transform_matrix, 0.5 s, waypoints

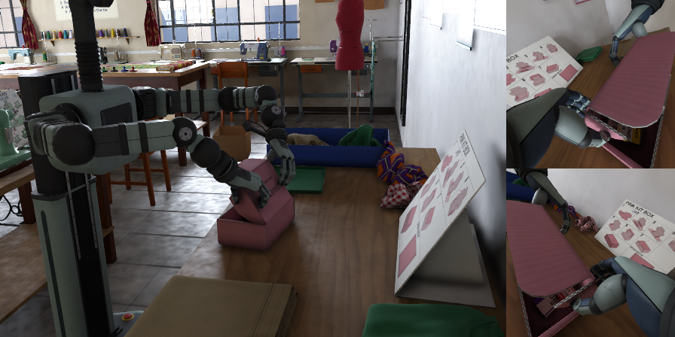R 576 -95 125, -18 37 -91, 89 45 1, 46, tips 14 10 105, 18 69 105, 3 68 105, -11 68 102. L 580 80 126, -19 -36 -91, -86 51 -2, 46, tips 13 -10 104, 18 -69 105, 3 -68 105, -10 -68 102. Base. Camera 1052 -1193 577, -37 88 -29, 93 37 -4
right matrix: -0.415 0.892 -0.181 0.576 0.810 0.453 0.373 -0.095 0.414 0.008 -0.910 0.125; gripper: 0.046; thumb: 0.014 0.010 0.105; index: 0.018 0.069 0.105; middle: 0.003 0.068 0.105; ring: -0.011 0.068 0.102
left matrix: -0.471 -0.861 -0.192 0.580 -0.783 0.508 -0.358 0.080 0.406 -0.018 -0.914 0.126; gripper: 0.046; thumb: 0.013 -0.010 0.104; index: 0.018 -0.069 0.105; middle: 0.003 -0.068 0.105; ring: -0.010 -0.068 0.102
base: 0.000 0.000 0.000

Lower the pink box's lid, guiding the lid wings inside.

right matrix: -0.641 0.762 -0.094 0.560 0.756 0.648 0.095 -0.098 0.133 -0.011 -0.991 0.101; gripper: 0.023; thumb: 0.014 0.019 0.104; index: 0.018 0.063 0.105; middle: 0.003 0.064 0.105; ring: -0.011 0.062 0.102
left matrix: -0.687 -0.722 -0.080 0.565 -0.717 0.691 -0.092 0.084 0.121 -0.005 -0.993 0.101; gripper: 0.042; thumb: 0.015 -0.012 0.104; index: 0.017 -0.066 0.105
